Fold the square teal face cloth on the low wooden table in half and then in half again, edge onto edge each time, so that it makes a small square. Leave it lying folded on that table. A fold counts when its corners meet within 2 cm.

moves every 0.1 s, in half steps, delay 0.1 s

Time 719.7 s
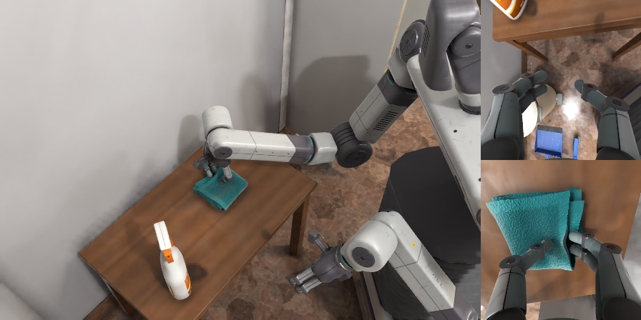C552 R472772448493600502428493570024t500479645i512519646m488520646e568739450 L528750359452587514566525571042t500530645i512471647m488471647e625741301

R506496495503500503500
R504496496i500495499
R506498495501500501500t500503499i500496499m500497499
R506498495501500501500t500503500m500497500
R506496495
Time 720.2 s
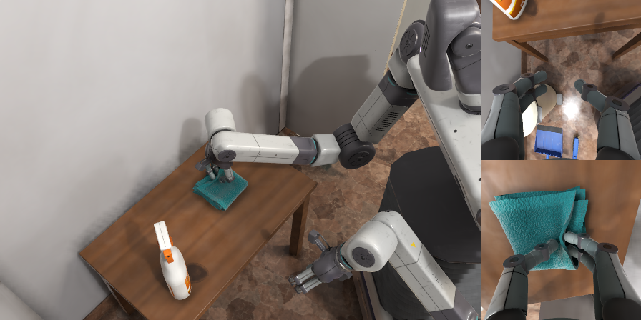C552 R473772447491600504429491570008t500488642i512512645m488514644e570740449 L528750359452587514566525571042t500530645i512471647m488471647e625741301

R506496497501500501500i500498500m500498500
R506498497t500502500i500498500m500497500
Ri500497500
Rt500502500
R501496499t500502500i500497500m500498500
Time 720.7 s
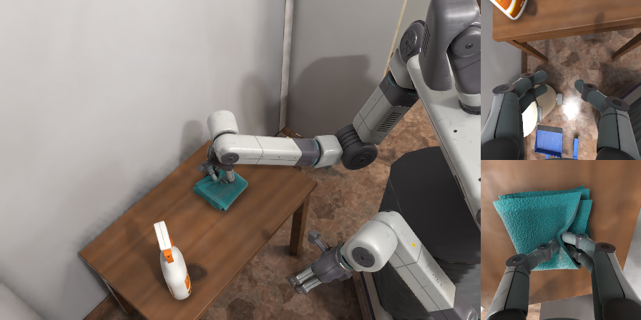C552 R474772446490599505429490569002t500491643i512510644m488510645e571740449 L528750358452587514566525571042t500530645i512471647m488471647e625741301

Rt500502500m500498500
Rt500503500m500497500
Rt500503499i500497499
Rm500497499
Rt500504499i500496499m500497499
R503494500501500501500
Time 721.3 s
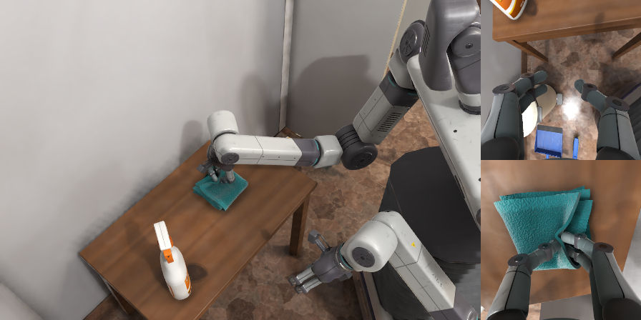C552 R474771446490599505429490569000t500492643i512508645m488509645e571740449 L528750358452587514566525571042t500530645i512471647m488471647e625741301

R504488499503500503500
R507478493504500504500i500496499m500496499
R510470488505500506500t500504498
R513466485507498507500i500495499
R516466485507498507500
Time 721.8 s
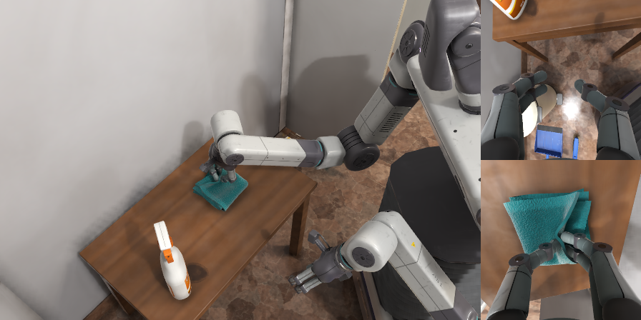C552 R476766444486599509429484568000t500492644i512508646m488508645e573741448 L528750358452587514566525571042t500530645i512471647m488471647e625741301

R515466486505496506500t500505498
R509468489504496504500m500496499
R502474496501496501500
R494480500500496500500
R493488504500496500500i500495498
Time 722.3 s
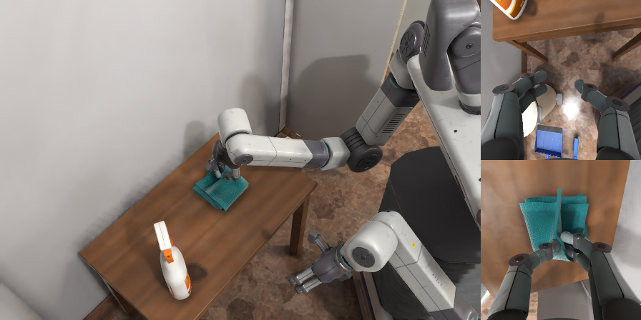C552 R477759442483598511427480566000t500492644i512508646m488508646e573741447 L528750358452587514566525571042t500530645i512471647m488471647e625741301

R497494503
R501496501
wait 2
R494496505
R487496509500498500500
R483496511
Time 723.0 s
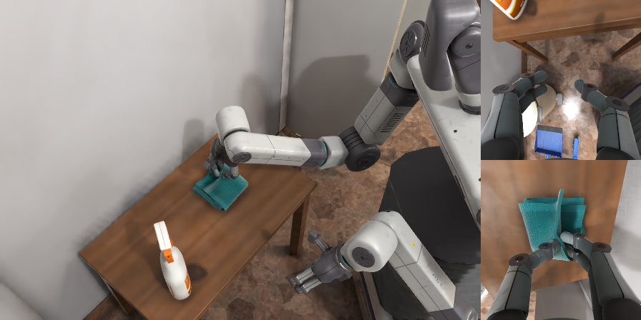C552 R476759443483598511426480565000t500492644i512508646m488508646e571741448 L528750358452587514566525571042t500530645i512471647m488471647e625741301

R485498511499498501500
R493498507
hold
R500496500
hold
hold
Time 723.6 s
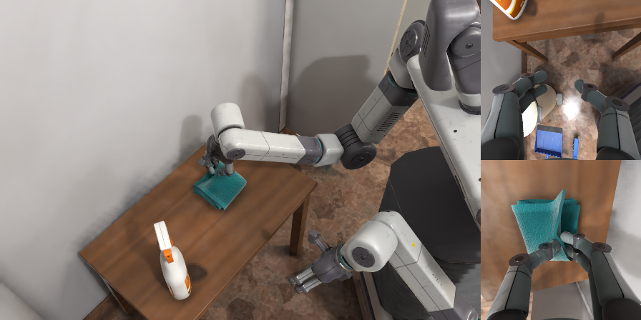C552 R473759445482598510426480564000t500492644i512508646m488508646e570740449 L528750358452587514566525571042t500530645i512471647m488471647e625741301

R497494494500496500500
R493490487500492500500
R492488483501490501500
R494490481501490501500
R498494489500494500500
hold
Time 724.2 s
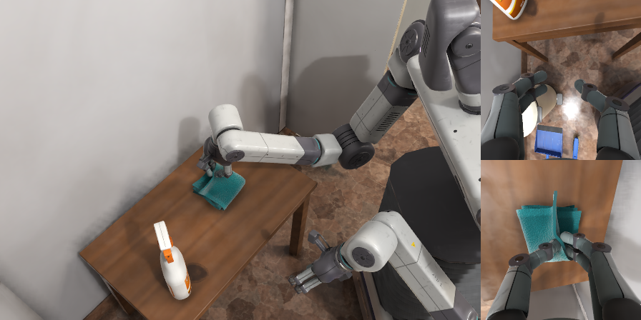C552 R471758441481598509421479558000t500492644i512507646m488508646e568739448 L528750358452587514566525571042t500530645i512471647m488471647e625741301

hold
hold
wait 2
R499508501499500499500
R497518503497500497500e494498508
R496528507496502496500
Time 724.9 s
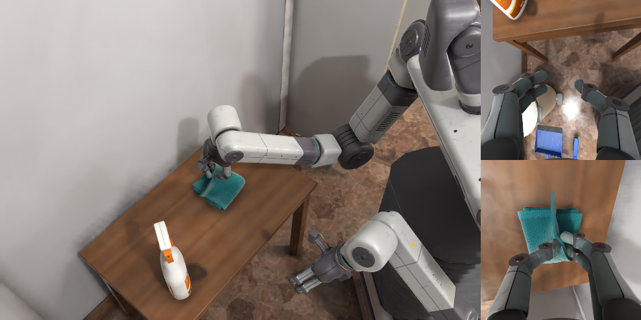C552 R471760441482598508421481558000t500492644i512507646m488508646e568739449 L528750358452587514566525571042t500530645i512471647m488471647e625741301

R495530510496504496500
R495530513496504496500
R495528515496504496500
R498524521497506494500
R501518521497506494500
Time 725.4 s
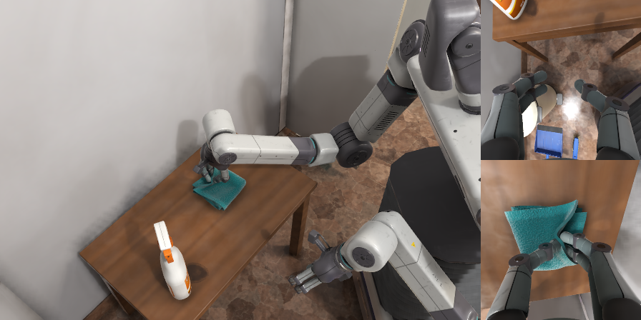C552 R469768445487599505423487562000t500492644i512507646m488508646e567739450 L528750358452587514566525571042t500530645i512471647m488471647e625741301

R502514517497506497500
R502510514496506498500
R504506510
R503502509499502499500
hold
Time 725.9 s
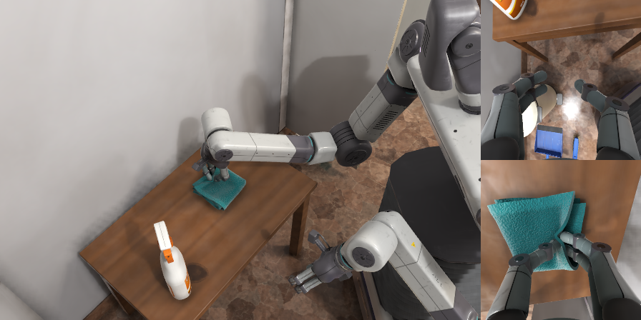C552 R470771448490599503425490565000t500492644i512507646m488508646e567739451 L528750359452587514566525571042t500530645i512471647m488471647e625741301

hold
hold
R504488499501504501500
R507480499503510503500
R510476502504512504500
R508480506504512504500
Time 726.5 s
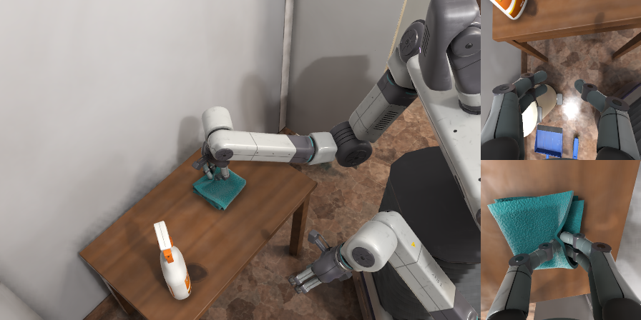C552 R470769448489599505428488569000t500492644i512507646m488508646e568739450 L528750358452587514566525571042t500530645i512471647m488471647e625741301

R505490509501512501500
R501498510499510499500
R498506510497506497500
R496512507497502497500
R497514506
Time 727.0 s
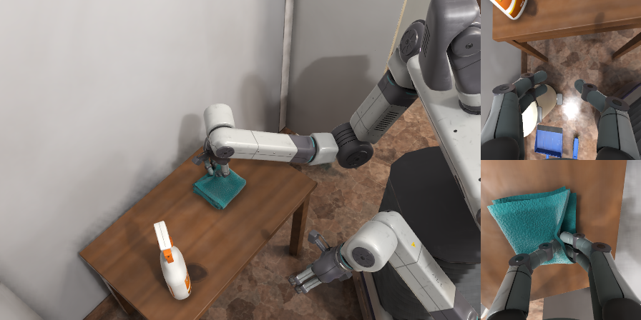C552 R471769450489599506434488574000t500492644i512507646m488508646e568739449 L528750358452587514566525571042t500530645i512471647m488471647e625741301

R499512501499500499500
R500506500
hold
hold
R500494503
R497494506t500503499i500498499m500498499
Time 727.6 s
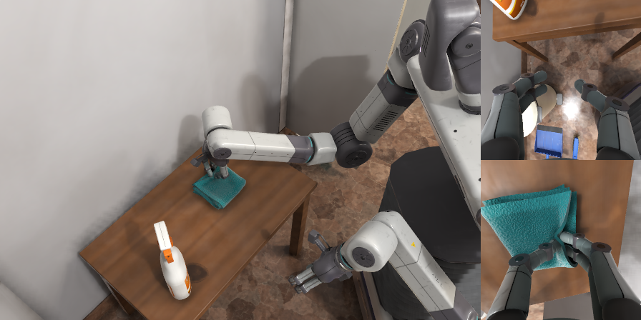C552 R470771451491599505434490574000t500492644i512507646m488508646e567739450 L528750359452587514566525571042t500530645i512471647m488471647e625741301

R496494507t500497500i500503500m500503500
R496496507t500495502i500505501m500505501
R497496506t500489502i500511501m500510501
R496494507t500494501i500505501m500505501
R496494507501500501500t500492500i500508500m500508500
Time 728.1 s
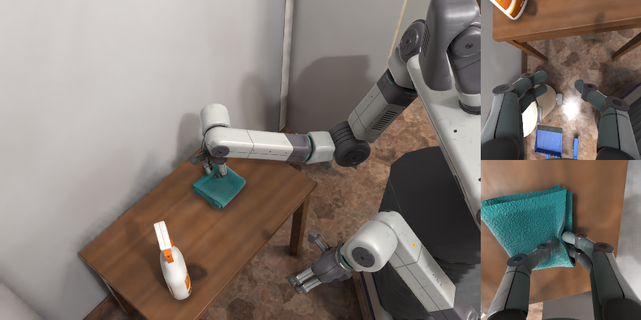C552 R469771452491599505434490574012t500485646i512514647m488514646e566739450 L528750359452587514566525571042t500530645i512471647m488471647e625741301

R496492507503500503500t500498500i500502500m500502500
R496490504503500503500t500494500i500507500m500507500
R496484504t500498500i500503500m500502500
R494478500501498501500t500494500i500507500m500506500
R492472497501496501500
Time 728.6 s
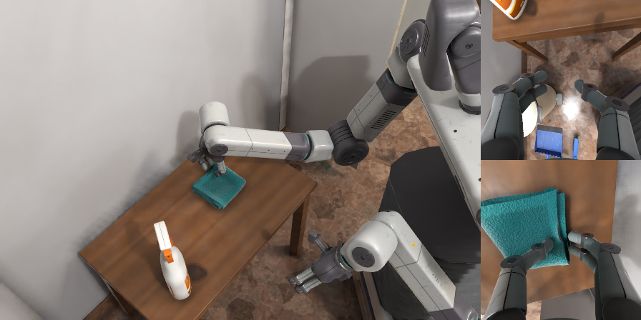C552 R467768454489599507434488574025t500479646i512520647m488520646e565738451 L528750359452587514566525571042t500530645i512471647m488471647e625741301

R485470487501494501500m500504500
R481474480501492501500
R477486472499490499500
R473492471497490497500
R474498472497492497500
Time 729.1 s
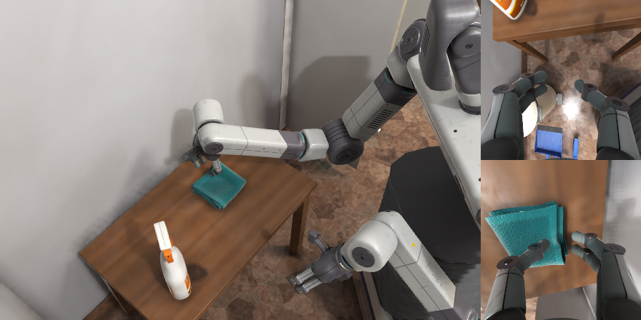C552 R462763449489599506429487569033t500475646i512525647m488524647e559735449 L528750358452587514566525571042t500530645i512471647m488471647e625741301

R480504478497494497500
R489504488
hold
R500496500499500501500
hold
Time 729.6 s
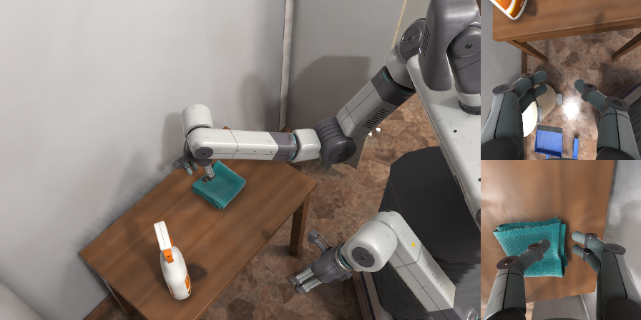C552 R458764445490599505426490567033t500475646i512525647m488524647e556733448 L528750359452587514566525571042t500530645i512471647m488471647e625741301

R501498501499500499500t500497500i500502500m500503500
R504506502492502491500
R505514506485504484500i500502500
R505520506481504480500t500496500i500504500m500503500
R504522504480504478500t500498500i500503500
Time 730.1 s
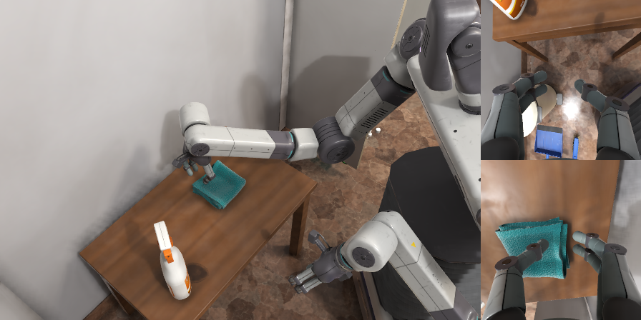C552 R459767446498600497427501569038t500472646i512527647m488527647e552731448 L528750358452587514566525571042t500530645i512471647m488471647e625741301

R503520503482502481500t500496500i500504500m500504500
R504518502488500487500t500498500i500502500m500502500
R504516499490500493500t500496500i500504500m500504500
R504512499494500497500
R503508497497500497500t500497500m500503500
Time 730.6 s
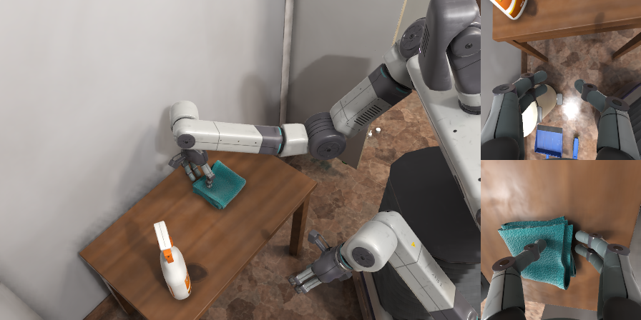C552 R460773446511598484430519568047t500468646i512531647m488531647e548728448 L528750359452587514566525571042t500530645i512471647m488471647e625741301

R503504497
R501500499
hold
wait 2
R503498500499500499500t500502500i500498500m500498500
R504498499t500506499i500495499m500495499
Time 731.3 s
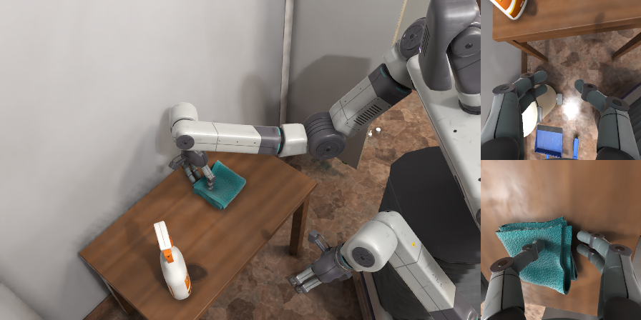C552 R460774445512598483430521568050t500466646i512533647m488533647e548727448 L528750359452587514566525571042t500530645i512471647m488471647e625741301

R506498497497500497500t500513497i500490498m500490498
R506496497t500515497i500488498m500488498
R503494497501500504500t500517495i500487497m500487497
R504494496507500507500t500512497i500490498m500490498
R506492495510500510500t500505500i500494500m500495500
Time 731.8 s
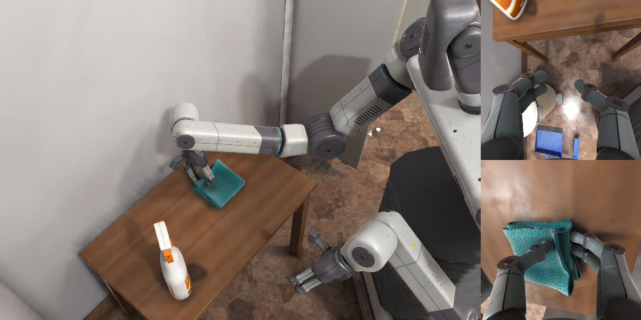C552 R461774445511598484429519568017t500484641i512518644m488518644e549728448 L528750359452587514566525571042t500530645i512471647m488471647e625741301

R506490495511500512500t500500501i500498501
R506490497511500512500t500496502i500502501m500502501
R504490499508500509500t500493503i500505502m500505502
R504494499505500506500t500491503i500508502m500507502
Rt500492503
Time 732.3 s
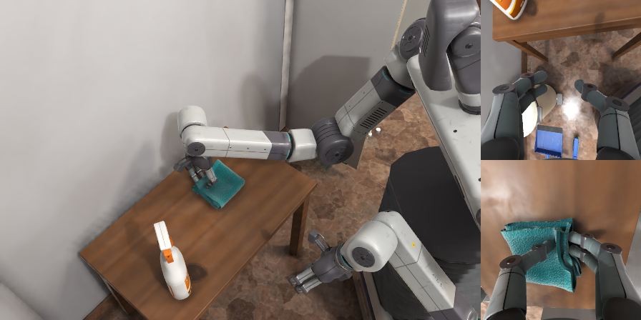C552 R462772444503600492428507569024t500480644i512520646m488521646e554732447 L528750359452587514566525571042t500530645i512471647m488471647e625741301

Rt500495501
hold
Rt500498500
hold
R501496499503500503500
R501494499508500509500
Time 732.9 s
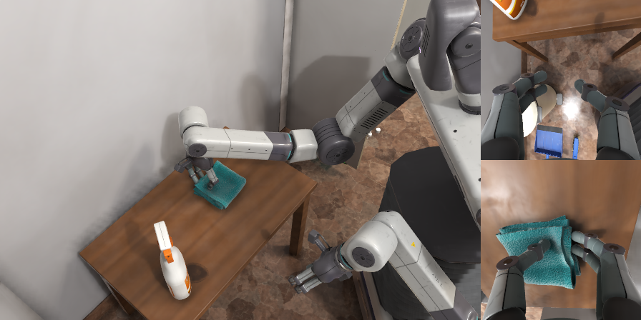C552 R462772444502600493428506569033t500475645i512524647m488524646e555732447 L528750359452587514566525571042t500530645i512471647m488471647e625741301

R504492499514500515500
R504490499515502516500
R504492496514502515500t500503500i500498500m500498500
R504492496511500512500t500510497i500493498m500493498e515510508
R506494497508500509500t500517494i500487496m500487496
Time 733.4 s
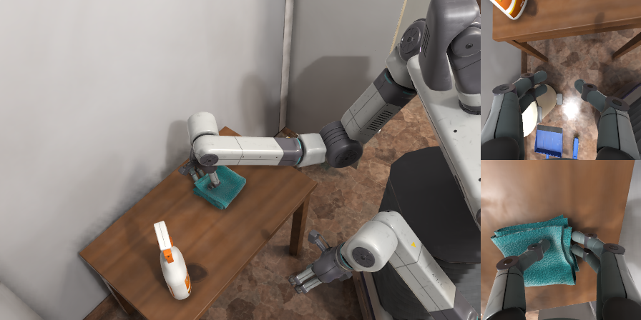C552 R462771443490599505429490570028t500477645i512522646m488522646e561736447 L528750358452587514566525571042t500530645i512471647m488471647e625741301

R504492499507500507500t500523490i500481494m500482494
R504494496504500504500t500516494i500486496m500487496
Rt500506499i500493499m500494499
Rt500500502i500499501m500499501
Rt500498503i500500501m500500502
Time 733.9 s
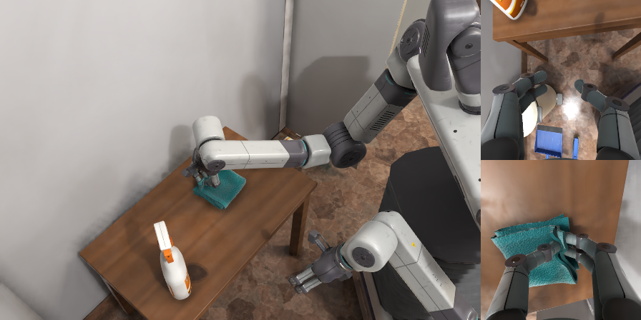C552 R463770443487599508430485569003t500491641i512511644m488511644e562737448 L528750358452587514566525571042t500530645i512471647m488471647e625741301

Rt500497503i500501501m500501502
Rt500496502i500501501
Rt500497502m500501501
Ri500501501
Rt500498502m500501501
R503496500t500501500i500499500m500499500
R503490500t500505498i500495499m500496499
R503484497t500507497i500494498m500494498
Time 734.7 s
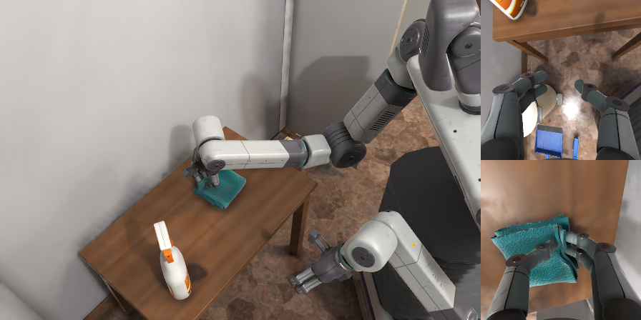C552 R463770443487599508430485569007t500488644i512512646m488512646e562737448 L528750358452587514566525571042t500530645i512471647m488471647e625741301

R506476495500498500500
R509470489i500496499m500496499
R510468488500496500500
R509470486500494500500t500504499
R506474486500494500500
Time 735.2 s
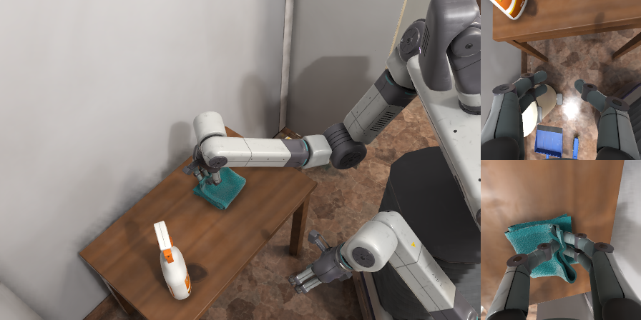C552 R465763440486599508428485567002t500490644i512509645m488509645e562736446 L528750358452587514566525571042t500530645i512471647m488471647e625741301

R503480489500494500500m500497499
R500492492500494500500t500505498i500496499m500496499
R497504497
R494514503500498500500
R494518508
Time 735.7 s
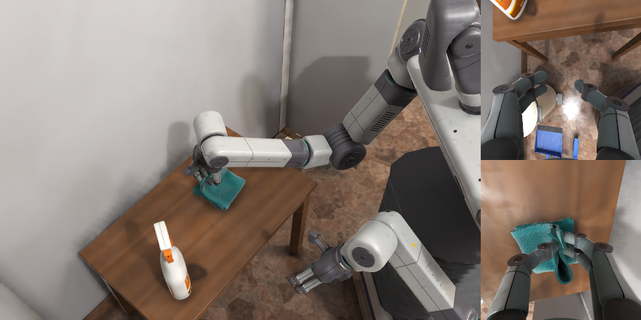C552 R464763439486599507425485564002t500490644i512509646m488509646e562736446 L528750358452587514566525571042t500530645i512471647m488471647e625741301

R494522511t500506498
R494522511500502500500
R495522510
R497514506i500495499
R500508503i500495498m500495498
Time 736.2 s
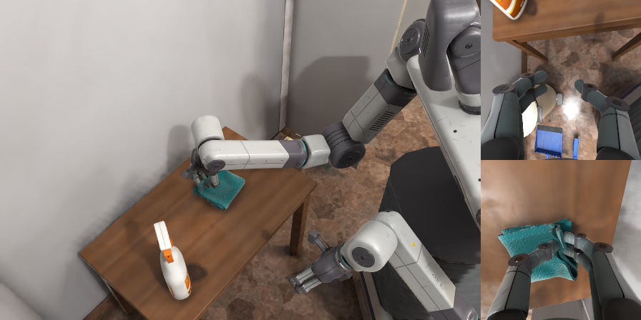C552 R462769441486599507425485565001t500491644i512509646m488509646e562736447 L528750358452587514566525571042t500530645i512471647m488471647e625741301

hold
hold
hold
R499496501497500497500
R498494504495500494500t500502499i500499499m500499499
R496496507492500491500t500497500i500503500m500503500
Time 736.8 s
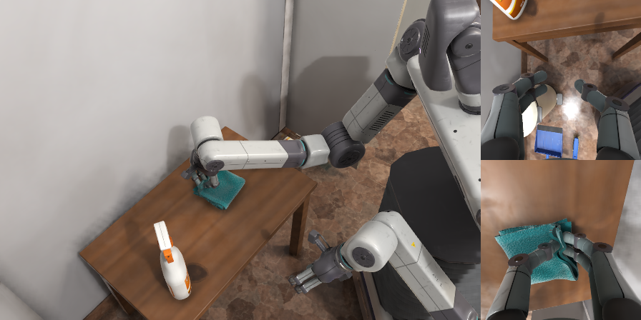C552 R462769441488599506425488565001t500491644i512509646m488509646e560736447 L528750358452587514566525571042t500530645i512471647m488471647e625741301

R494500508489500488500t500495501i500505501m500505501
R491500508488500487500t500491501i500508501m500508501
R493500507489500488500t500494501i500505501m500505501
R494500505492500491500t500492500i500507500m500507500
R494500505493500493500t500497500i500503500m500503500
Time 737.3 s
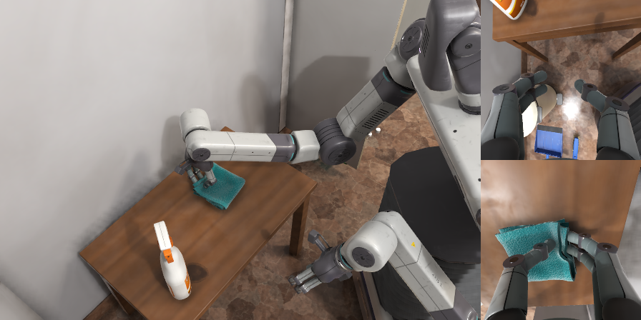C552 R460770443499600496424501566017t500482645i512516647m488517647e554732447 L528750359452587514566525571042t500530645i512471647m488471647e625741301

R496498507t500494500i500507500m500507500
R497498506t500498500i500503500m500503500
R497494503503500503500t500493500i500507500m500507500
R497490503505500506500t500497500i500502500m500502500
R499480501507500507500t500493500i500507500m500507500
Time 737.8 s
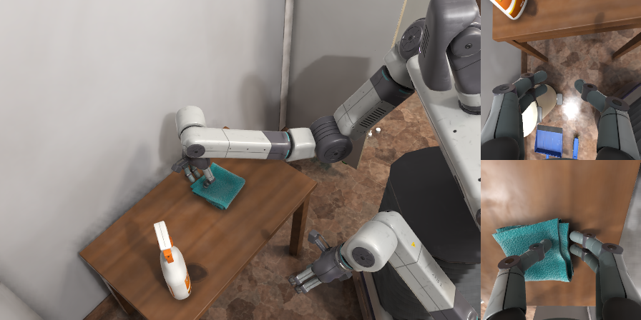C552 R459770444499600496425501566032t500475645i512524647m488524647e553731448 L528750358452587514566525571042t500530645i512471647m488471647e625741301

R503472500505500509500t500498500i500503500m500503500
R504462496505500509500t500493500i500508500m500508500
R506458495507500507500t500498500i500503500m500502500
R507454493505500506500t500493500i500507500m500507500
R509456495504500504500t500494500i500505500
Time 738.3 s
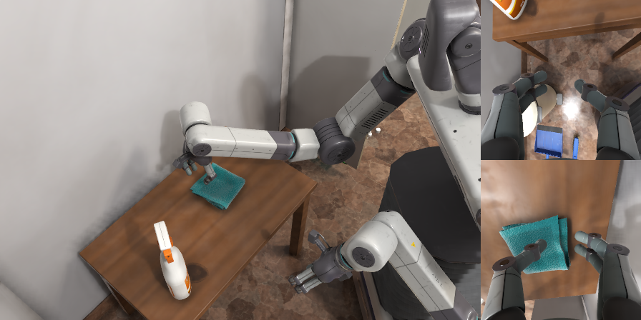C552 R459761443492600502425493565044t500469645i512530647m488530647e555732447 L528750358452587514566525571042t500530645i512471647m488471647e625741301

R507470496i500505500m500505500
hold
hold
hold
R517488509500500506500t500497500i500503500m500503500
R533478515500500511500
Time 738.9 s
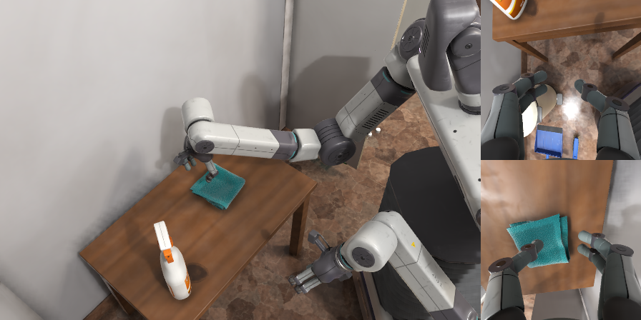C552 R460757443491600503425491565054t500464645i512535647m488535647e556733447 L528750358452587514566525571042t500530645i512471647m488471647e625741301

R547472522499500517500t500495500i500506500m500506500e550530519
R554468523501500518500t500498500i500502500m500503500
R560466526501500521500t500494500i500506500m500507500
R565464529501500524500t500498500i500502500m500503500
R570464531501500524500t500493500i500507500m500507500
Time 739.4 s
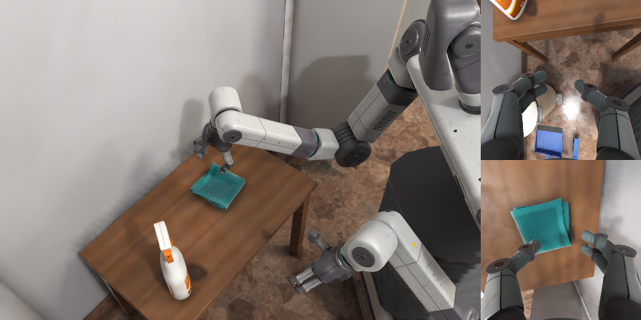C552 R473750449474596503427478565065t500458645i512540647m488541647e573741451 L528750358452587514566525571042t500530645i512471647m488471647e625741301

R567466531501500524500t500498500i500502500m500502500
R565468529501500524500t500493500i500507500m500507500
R565470529501500524500t500498500i500502500m500502500
R561472528501500521500t500493500i500508500m500507500
R559476525502500520500t500498500i500503500m500502500
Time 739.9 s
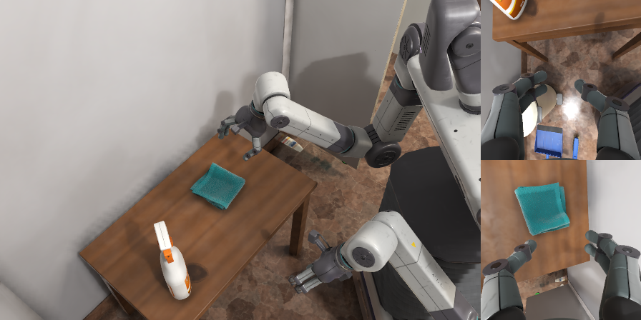C552 R490742456453588503434462565077t500452645i512546647m488547647e596746455 L528750359452587514566525571042t500530645i512471647m488471647e625741301

R550480522501500518500t500493500i500508500m500507500
R540486517501500516500t500494500i500506500m500506500
R524492511e535498511
hold
hold
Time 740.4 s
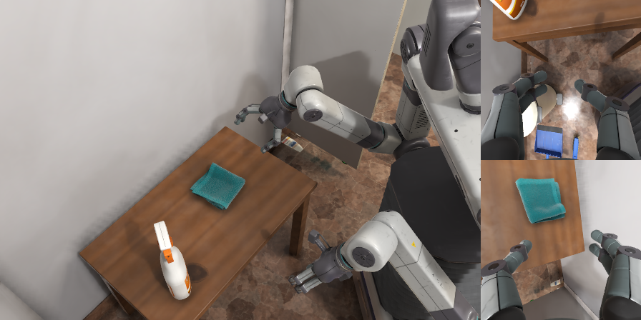C552 R500738461443582504439454565093t500444645i512555647m488554647e610746457 L528750358452587514566525571042t500530645i512471647m488471647e625741301

hold
hold
hold
hold
hold
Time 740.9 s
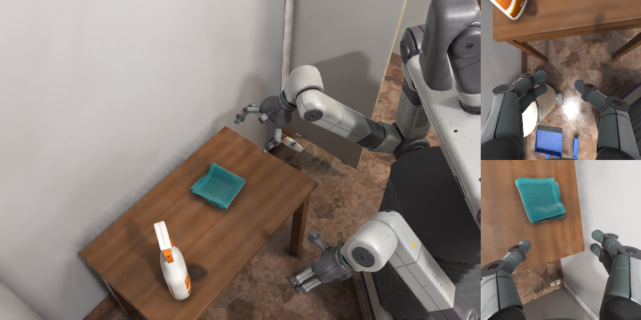C552 R499738461443582504439454565094t500444645i512555647m488555647e610746457 L528750359452587514566525571042t500530645i512471647m488471647e625741301

hold
hold
hold
hold
hold
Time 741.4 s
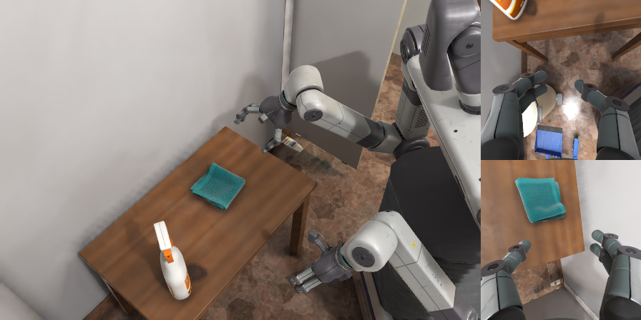C552 R499738461443582504439454565094t500444645i512555647m488555647e610746457 L528750359452587514566525571042t500530645i512471647m488471647e625741301

done
